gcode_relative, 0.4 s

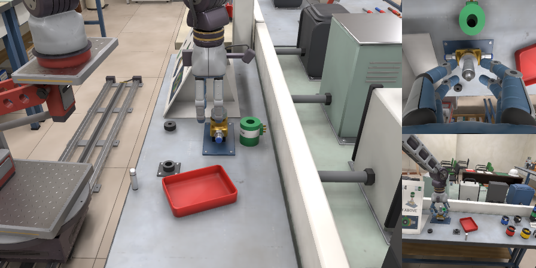R 787 -331 76, 1 -1 -100, 9 -100 1, 41, tips 18 -29 147, 18 28 147, -18 28 147, -18 -28 147. Base. Camera 866 -1019 463, -12 83 -54, 99 13 -2

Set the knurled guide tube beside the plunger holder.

G91 G1 X5.9 Y13.3 Z0.2 A0.5 B0.2 C-47.7 S41.0
